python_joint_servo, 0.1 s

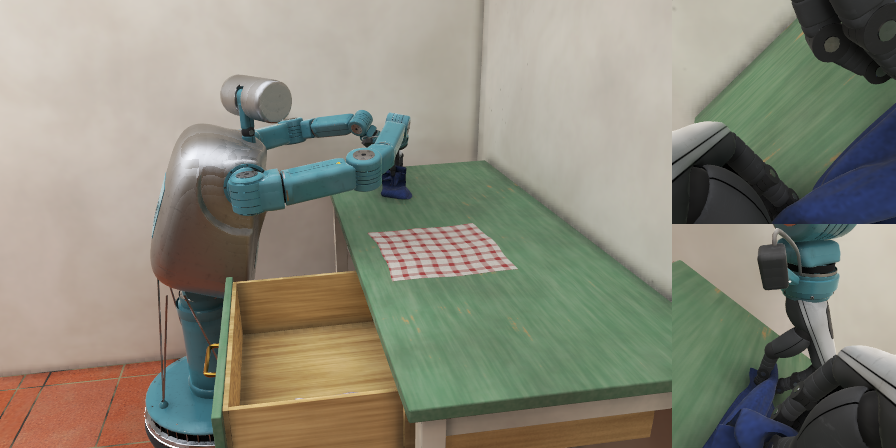R joints 115 2 -78 61 96 -59 -13, 646 123 874, 4 12 -99, 33 93 13, 0, tips 16 40 125, 21 55 126, 5 55 125. L joints 107 48 -77 96 62 -73 45, 683 243 815, 0 0 -100, -100 7 0, 2, tips 16 -30 124, 21 -48 125, 8 -47 125. Torso joints 81. Base. Camera 52 -1676 1451, 20 91 -37, 97 -23 -4
right.servo_j([2.004, 0.030, -1.360, 1.057, 1.683, -1.027, -0.231])
right.gripper.move(0.000)
right.move_thumb(0.016, 0.040, 0.125)
right.move_index(0.021, 0.055, 0.126)
right.move_middle(0.005, 0.055, 0.125)
left.servo_j([1.863, 0.844, -1.336, 1.682, 1.079, -1.274, 0.790])
left.gripper.move(0.002)
left.move_thumb(0.016, -0.030, 0.124)
left.move_index(0.021, -0.048, 0.125)
left.move_middle(0.008, -0.047, 0.125)
torso.move(0.081)
base.move(0.000, 0.000, 0.000)

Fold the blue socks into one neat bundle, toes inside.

right.servo_j([1.958, -0.071, -1.370, 0.874, 1.774, -1.001, -0.461])
right.move_thumb(0.019, 0.071, 0.110)
right.move_index(0.019, 0.035, 0.116)
right.move_middle(0.004, 0.045, 0.120)
left.servo_j([1.855, 0.845, -1.341, 1.682, 1.074, -1.267, 0.792])
left.gripper.move(0.000)
left.move_thumb(0.019, -0.061, 0.112)
left.move_index(0.019, -0.028, 0.115)
left.move_middle(0.005, -0.038, 0.120)
